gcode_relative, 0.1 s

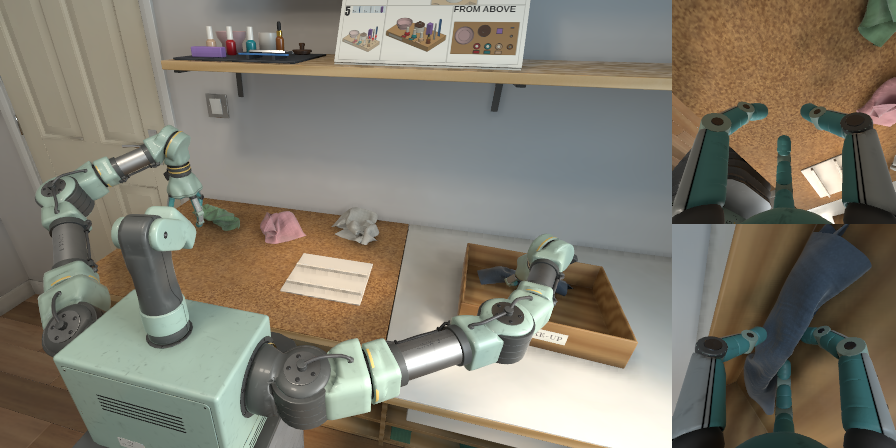R 631 -672 30, 65 -6 -76, -75 9 -65, 43, tips 0 -31 147, 25 15 147, -25 14 147. L 510 296 150, 9 0 -100, 100 4 9, 44, tips 0 30 146, 26 -15 147, -26 -15 147. Base. Camera -332 -365 666, 85 22 -47, 25 -97 1

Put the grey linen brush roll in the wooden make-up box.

T1 G91 G1 X-0.5 Y-0.1 Z0.4 A0.0 B0.0 C0.0 S49.3
T1 M100 (thumb) 0.0 3.8 0.5
T1 M100 (index) -2.7 -1.6 0.4
T1 M100 (middle) 3.7 -1.8 0.4
T2 G91 G1 X0.0 Y0.0 Z0.0 A0.0 B0.0 C0.0 S43.9
